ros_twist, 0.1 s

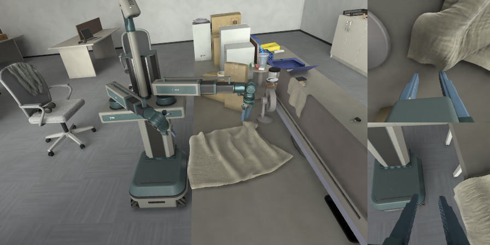R 337 219 73, -56 12 -82, 20 98 0, 37. L 137 707 31, -11 -9 -99, 65 -76 0, 38. Camera 1442 432 848, -84 -10 -53, -5 99 -10

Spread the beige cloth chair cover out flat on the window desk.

right_twist: {linear: {x: 0.000, y: 0.000, z: 0.000}, angular: {x: 0.00, y: 0.00, z: 0.00}}
right_gripper: {position: 0.037}
left_twist: {linear: {x: -0.007, y: 0.011, z: 0.000}, angular: {x: 0.07, y: -0.03, z: 0.13}}
left_gripper: {position: 0.038}
